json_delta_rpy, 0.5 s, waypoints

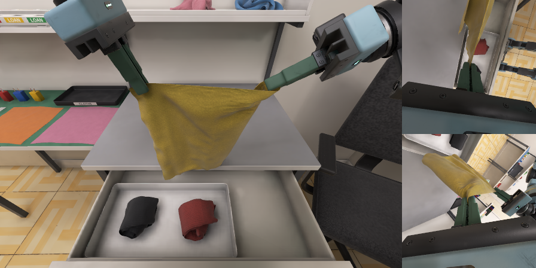R 512 -124 398, 9 83 -56, -70 45 56, 2. L 509 104 397, 3 -34 -94, -100 -1 -3, 2. Base. Head 0 42. Camera 242 0 524, 74 0 -67, 0 -100 0

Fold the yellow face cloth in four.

{"right": {"position": {"x": 0.0, "y": -0.4, "z": 0.1}, "grip": 0.00}, "left": {"position": {"x": 0.0, "y": 0.3, "z": 0.1}, "grip": 0.00}}
